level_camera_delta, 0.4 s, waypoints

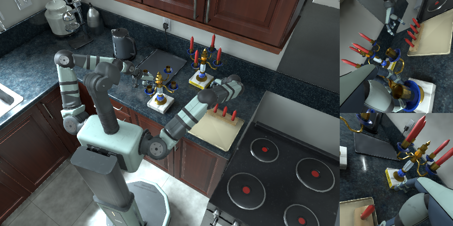R 247 1024 971, -26 97 -3, -12 0 99, 74, tips 12 -4 104, 20 83 105, 5 83 105, -8 34 55. L -130 967 950, 0 100 0, -90 0 -44, 10, tips 3 -23 104, 21 -55 105, 5 -37 59, -8 -36 52. Base. Camera 1212, -1 78 62, 100 1 0

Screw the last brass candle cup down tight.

R500500500500499500501t500499500i500499500m500500500r500500500 L500499500500501501494t492497500i507502500m500500499r500500500 B500500500
